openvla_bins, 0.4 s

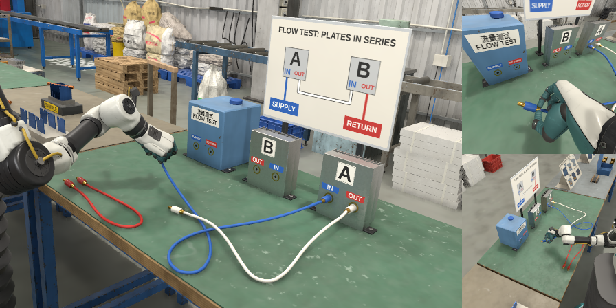R -207 9 1314, -12 61 78, 99 13 4, 0, tips 17 35 106, 19 55 108, 6 45 62, -10 43 56, -22 42 51. Base. Camera 1347, 7 -94 -33

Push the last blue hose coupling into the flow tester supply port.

128 128 128 128 128 128 0 128 128 128 128 128 128 128 128 128 128 128 128 128 128 128 154 163 121
